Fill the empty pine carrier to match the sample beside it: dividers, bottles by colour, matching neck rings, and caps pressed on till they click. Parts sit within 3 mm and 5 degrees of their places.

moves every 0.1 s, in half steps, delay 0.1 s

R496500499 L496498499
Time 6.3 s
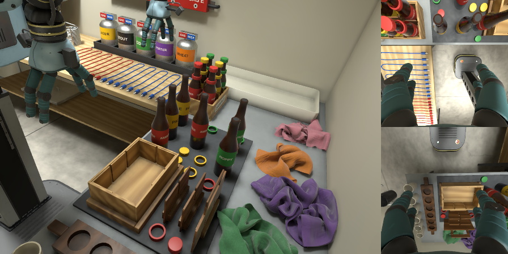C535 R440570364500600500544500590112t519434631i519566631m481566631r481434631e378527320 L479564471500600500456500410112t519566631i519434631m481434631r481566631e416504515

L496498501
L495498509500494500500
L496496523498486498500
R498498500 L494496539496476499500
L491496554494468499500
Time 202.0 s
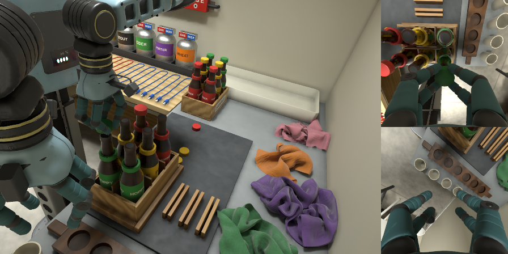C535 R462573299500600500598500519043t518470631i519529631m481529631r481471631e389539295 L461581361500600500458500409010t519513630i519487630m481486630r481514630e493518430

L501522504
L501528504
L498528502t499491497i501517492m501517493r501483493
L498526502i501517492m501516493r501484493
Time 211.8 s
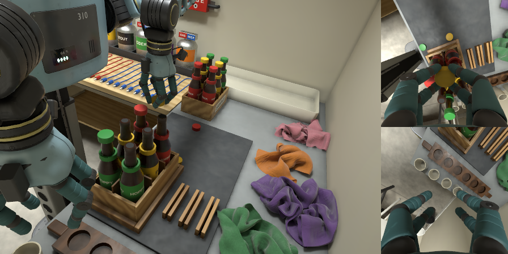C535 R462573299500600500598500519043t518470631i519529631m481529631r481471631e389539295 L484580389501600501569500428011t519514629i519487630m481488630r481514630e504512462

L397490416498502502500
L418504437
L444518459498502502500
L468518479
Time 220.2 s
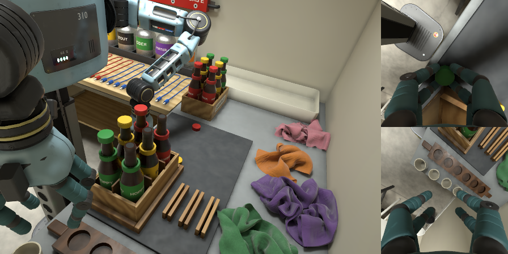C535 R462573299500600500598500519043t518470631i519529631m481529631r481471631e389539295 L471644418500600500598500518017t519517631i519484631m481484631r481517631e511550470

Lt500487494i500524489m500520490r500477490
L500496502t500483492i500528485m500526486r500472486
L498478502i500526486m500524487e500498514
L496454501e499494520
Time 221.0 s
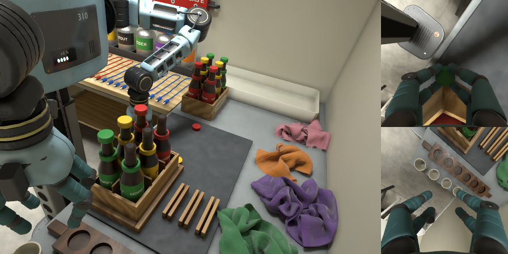C535 R462573299500600500598500519043t518470631i519529631m481529631r481471631e389539295 L469629416500600499598500517007t520513629i519489630m481487630r481515631e512545473

L454366467502506500500
L451366462502506500500e495434446
L448368458500506500500e490428441
L451368451500506500500e484420438
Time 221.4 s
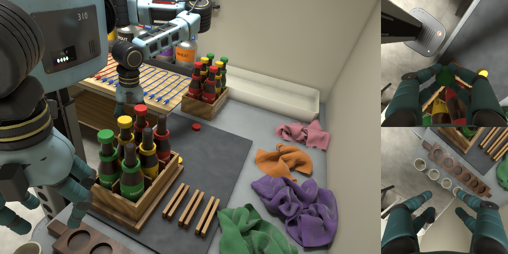C535 R462573299500600500598500519043t518470631i519529631m481529631r481471631e389539295 L463609410501600500599499515007t520512629i519489630m481487630r481515631e511536466

L459374438500506502500e479426437
L469380424500506502500
L483394408500506502500
L497410397500506502500
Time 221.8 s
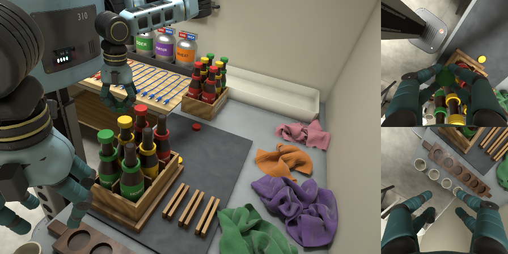C535 R462573299500600500598500519043t518470631i519529631m481529631r481471631e389539295 L458590399501600500599499512007t520512629i519489630m481487630r481515631e508525456

L511430393500506502500
L523448393498506500500
L534458387498506500500
L545466381
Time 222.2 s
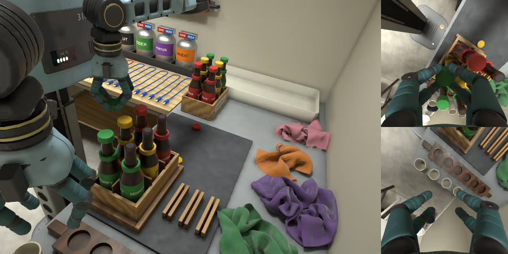C535 R462573299500600500598500519043t518470631i519529631m481529631r481471631e389539295 L461581382500600501600500509007t520512629i519489630m481487630r481515631e504523445

L555474379498506500500
L560484383
L565496390498504498500
L562504400496504499500
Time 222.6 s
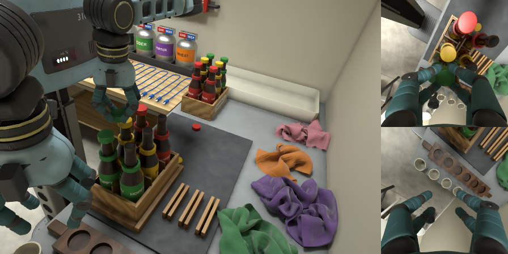C535 R462573299500600500598500519043t518470631i519529631m481529631r481471631e389539295 L469578364499600501600501506007t520512629i519489630m481487630r481515631e499524434

L552514424
L536520449
L520518472497502496500
hold
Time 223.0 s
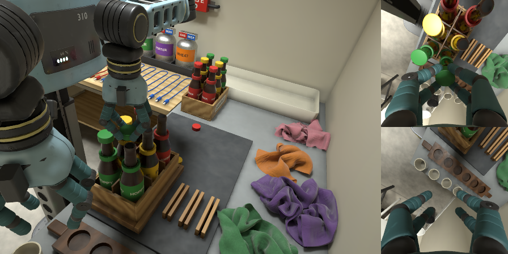C535 R462573299500600500598500519043t518470631i519529631m481529631r481471631e389539295 L476580354499600500600501505007t520512629i519489630m481487630r481515631e495526428

hold
hold
hold
L499506504
L497512507
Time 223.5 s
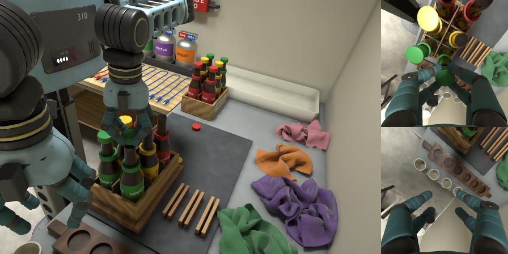C535 R462573299500600500598500519043t518470631i519529631m481529631r481471631e389539295 L477581353500600500600500504007t520512629i519489630m481487630r481515631e495527428

L497522507
L497528507
L497528505
L499526504
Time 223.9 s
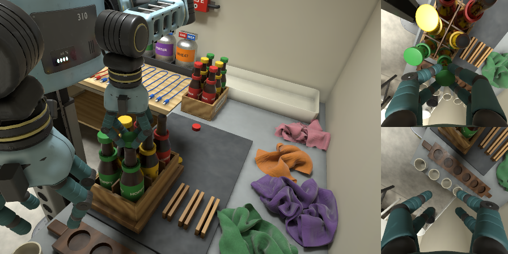C535 R462573299500600500598500519043t518470631i519529631m481529631r481471631e389539295 L476584353500600500600500504007t520512629i519489630m481487630r481515631e495528428

L498522502
L498518502
L498512502
L499506504
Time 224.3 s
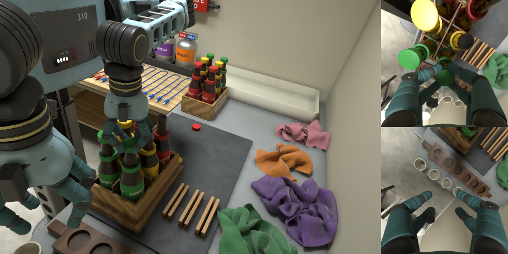C535 R462573299500600500598500519043t518470631i519529631m481529631r481471631e389539295 L476588353500600500600500504007t520512629i519489630m481487630r481515631e495530428

hold
hold
hold
L498506502
L498512502
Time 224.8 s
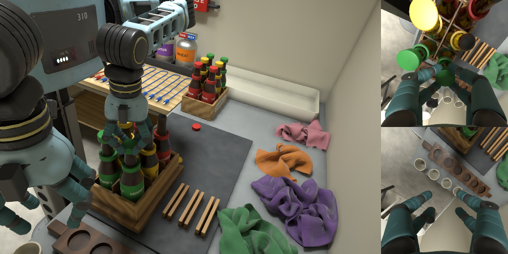C535 R462573299500600500598500519043t518470631i519529631m481529631r481471631e389539295 L476589353500600500600500504007t520512629i519489630m481487630r481515631e496530428

L499516504
L501520504
L501520504
hold
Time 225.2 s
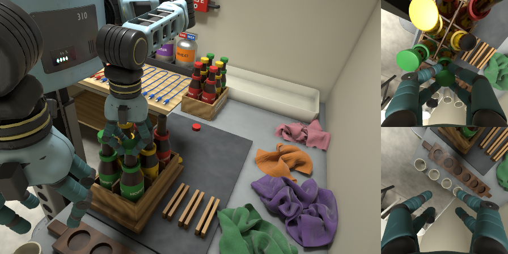C535 R462573299500600500598500519043t518470631i519529631m481529631r481471631e389539295 L476589353501600499600499504007t520512629i519489630m481487629r481515630e496530428

hold
L500514502t499488495i500523488m500522489r500475487
L500510502t499494498i500515493m500514494r500482492
L500504502t499505501i500499499m500499499r500498498
L501500504t499512503i500487502m500489502r500509501
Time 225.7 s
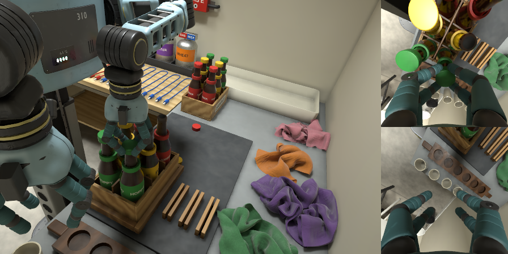C535 R462573299500600500598500519043t518470631i519529631m481529631r481471631e389539295 L476589353501600499600499504007t520513629i519489629m481487629r481515630e496530428

Lt499513502i500485502m500487502r500511501
Lt499512502i500484502m500487502r500512502
Lt499505501i500491501m500493501r500507501
L497496505t499501500i500498500m500498500r500502500
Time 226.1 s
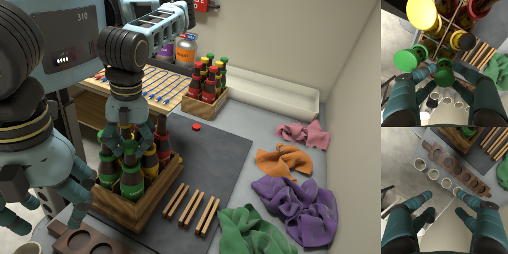C535 R463573299500600500598500519043t518470631i519529631m481529631r481471631e389539295 L477590353500600500600500504036t519526631i519474631m481474631r481526631e496530428

Lt500499500m500501500r500499500
hold
L500494502t500499500
L501476504
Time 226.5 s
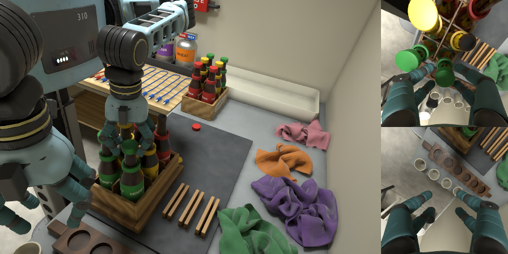C535 R462573299500600500598500519043t518470631i519529631m481529631r481471631e389539295 L476589353500600500600500504036t519526631i519474631m481474631r481526631e496530428

L502454510
L512440535
L527438564500502500500
L545456598
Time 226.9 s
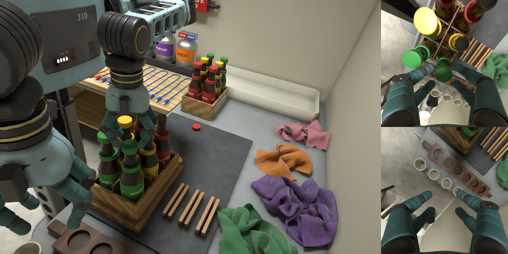C535 R462573299500600500598500519043t518470631i519529631m481529631r481471631e389539295 L478582357501600500600499504036t518526631i519474631m481474631r481526631e498526432

L557476624500504502500
L562498640500504502500
L565512645
L563520646502504500500
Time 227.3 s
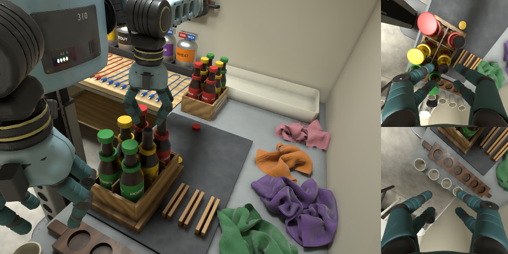C535 R463573299500600500598500519043t518470631i519529631m481529631r481471631e389539295 L487580376500600498600500502036t518526631i519474631m481474631r481526631e507525451

L563524646
L563526646504504499500
L565526647
L565526647502504502500
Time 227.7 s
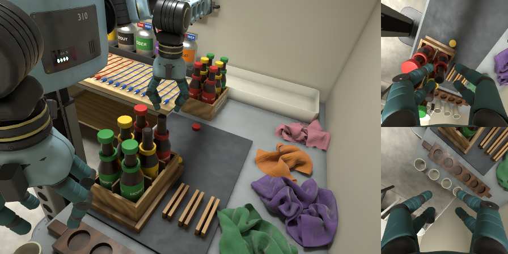C535 R462573299500600500598500519043t518470631i519529631m481529631r481471631e388539295 L497583397501600499600499500036t518526631i519474631m481474631r481526631e510529474

L565526647502504502500
L565526647502504502500
L563526648502504500500
L563528646502504500500
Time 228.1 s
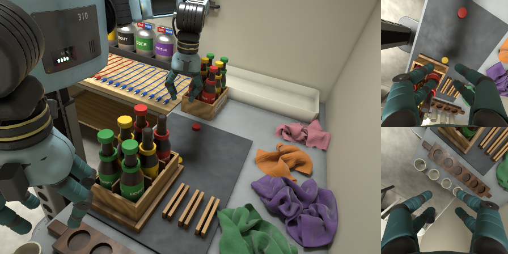C535 R462573299500600500598500519043t518470631i519529631m481529631r481471631e389539295 L508587419500600498600500498035t518526631i519474631m481474631r481526631e506534497

L562532644502504500500e435528618
L562544640504504499500e431526607
L559562632504504499500
L552586617
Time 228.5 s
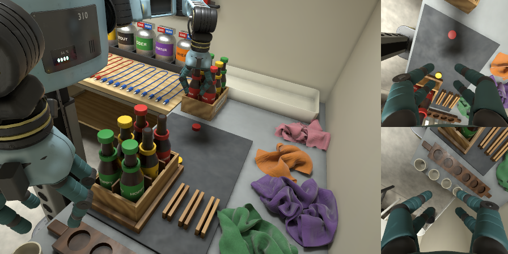C535 R462573299500600500598500519043t518470631i519529631m481529631r481471631e389539295 L517593440500600499600500496035t518526631i519474631m481474631r481526631e495538514

L543610598502504500500
L528630572
L518644548
L509652527502502498500
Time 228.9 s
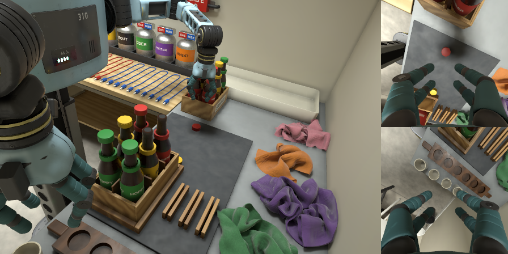C535 R462573300500600500598500519043t518470631i519529631m481529631r481471631e389539295 L523611453499600499600501495035t518526631i519474631m481475631r481526631e490543521

L502650514
L499632506
L497604505
L494566503
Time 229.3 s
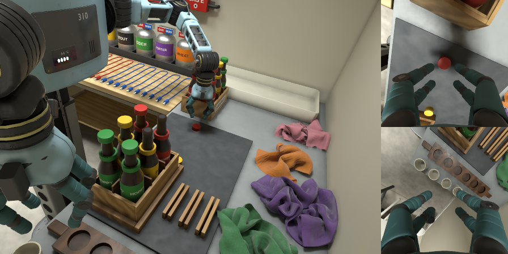C535 R463573299500600500598500519043t518470631i519529631m481529631r481471631e389539295 L524632454499600500600501494035t518526631i519474631m481475631r481526631e492548518

hold
L496514503
hold
hold
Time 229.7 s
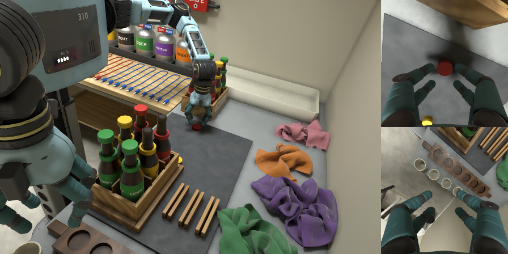C535 R462573299500600500598500519043t518470631i519529631m481529631r481471631e389539295 L524636455500600500600500494035t518526631i519474631m481475631r481526631e493549517

hold
L500508500e507498493
L500518502e509498490
L502530502
L500536502t500494500i500506500m500505500r500494500
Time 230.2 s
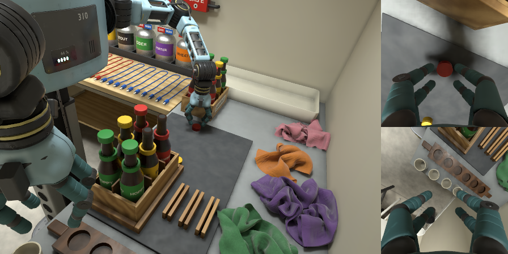C535 R462573299500600500598500519043t518470631i519529631m481529631r481471631e389539295 L524638455500600500600500494035t518526631i519474631m481475631r481526631e494549516

L498536502
L498530500t500494500m500505500r500494500
L498522500t500494500i500506500m500505500r500494500
Lt500494500i500506500m500505500r500494500
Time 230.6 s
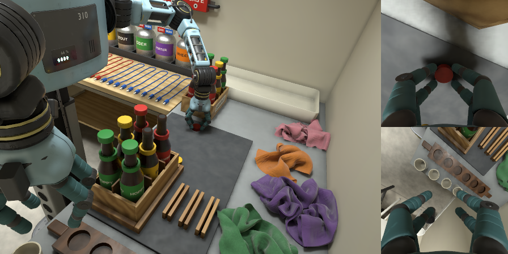C535 R462573299500600500598500519043t518470631i519529631m481529631r481471631e389539295 L524643455500600500600500494024t518519631i519479631m481479631r481520631e495550515

Lt500494500m500505500r500494500
L498502500t500499500i500501500m500501500r500494500
Lt500495498i500507498m500507498r500493498
Lt500489495i500518493m500517493r500484493
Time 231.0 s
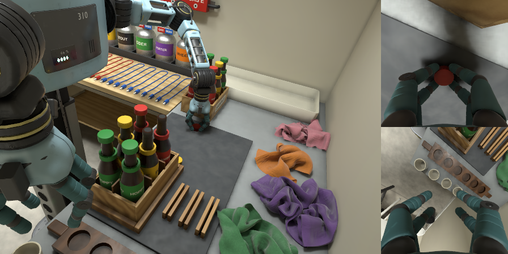C535 R462573299500600500598500519043t518470631i519529631m481529631r481471631e389539295 L524644455500600500600500494017t518516632i519482632m481482632r481515632e495551514

Lt500482492i500527487m500526487r500476487
Lt500482492i500527486m500527487r500475486
hold
Lt499491496i500517492m500517493r500483492
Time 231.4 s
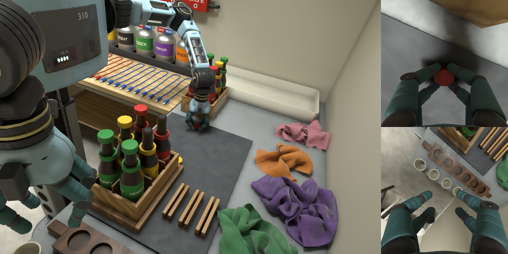C535 R462573299500600500598500519043t518470631i519529631m481529631r481471631e389539295 L524645455500600500600500494009t520511630i519486630m481485630r481513630e495551514

L498490500
L498474500
L492452487
L482432466
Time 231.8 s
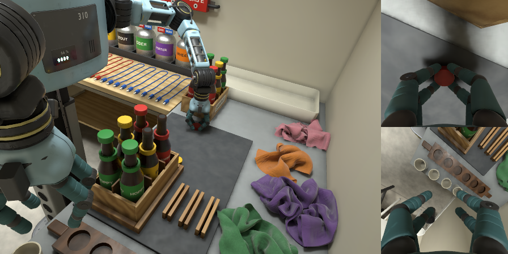C535 R463573299500600500598500519043t518470631i519529631m481529631r481471631e389539295 L524642454500600500600500494009t520512630i519486630m481485630r481513630e495550515

L472416442
L463408423t499489495i500519491m500519491r500480490
L457402410t499487494i500522489m500522489r500477488
L451402403t499485493i500524487m500524487r500475486e540476449
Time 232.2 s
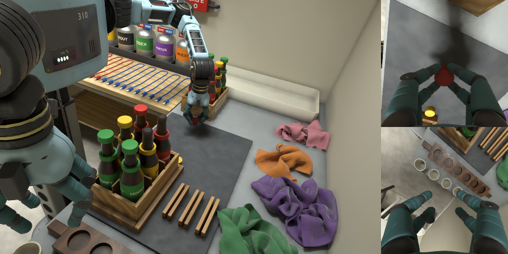C535 R462573299500600500598500519043t518470631i519529631m481529631r481471631e389539295 L519628444501600500600499494009t520512630i519486630m481485630r481513630e497547513

L451402401e544470438
L451402399m500524488r500476487
L449402399
L449402399500502502500
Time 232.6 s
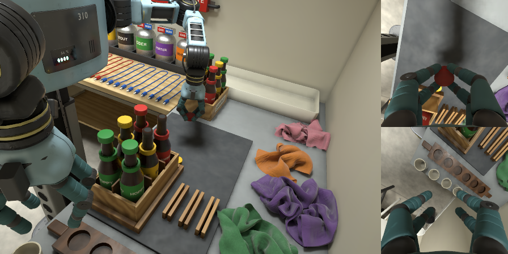C535 R462573299500600500598500519043t518470631i519529631m481529631r481471631e389539295 L512613428501600500600499494008t520512630i519487630m481486630r481513630e503543503

L449402399
L451402399
L449402399
L449402399e520450399
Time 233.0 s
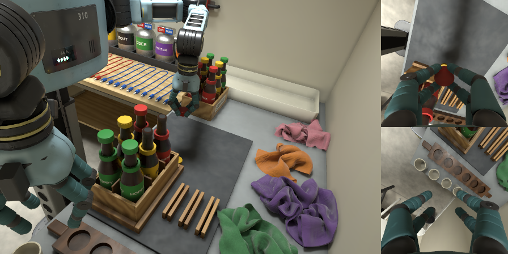C535 R462573299500600500598500519043t518470631i519529631m481529631r481471631e389539295 L505598413500600500600500494008t520511630i519487630m481486630r481513630e509537489

L449402399
L449404399
L449414401
L452432405
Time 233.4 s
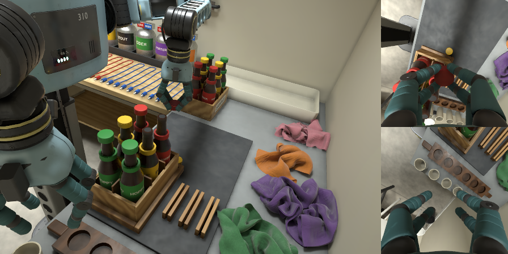C535 R462573299500600500598500519043t518470631i519529631m481529631r481471631e389539295 L497584397500600501600500494008t520511630i519487630m481486630r481513630e510529472

L459460422
L471494446
L483512470
hold
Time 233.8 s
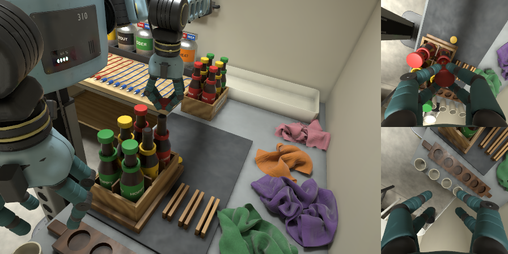C535 R462573299500600500598500519043t518470631i519529631m481529631r481471631e389539295 L492580386500600501600500494006t521510629i519487630m481489629r481512630e509527460

Lt497493497i500516493m500513494r500484492
hold
hold
hold
L497506505
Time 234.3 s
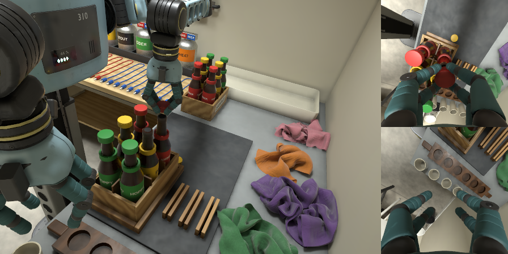C535 R462573299500600500598500519043t518470631i519529631m481529631r481471631e389539295 L492581385500600500600500494007t521510629i519487630m481489629r481513630e509528460

L497514507
L497524509
L497532507
L499532506
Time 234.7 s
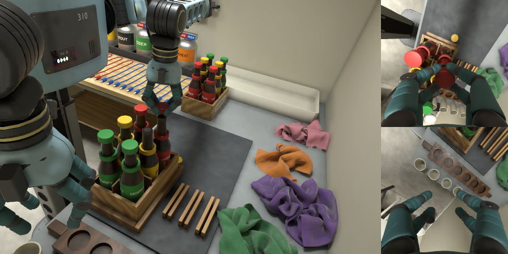C535 R462573299500600500598500519043t518470631i519529631m481529631r481471631e389539295 L492583386500600500600500494007t521510629i519487630m481489629r481513630e510529460

L499530504
L498524502
L498520502
hold
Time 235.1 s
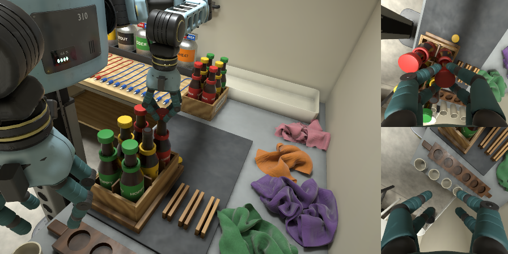C535 R462573299500600500598500519043t518470631i519529631m481529631r481471631e389539295 L492588386500600500600500494007t521510629i519487630m481489629r481513630e510531460

hold
hold
hold
hold
L499504504
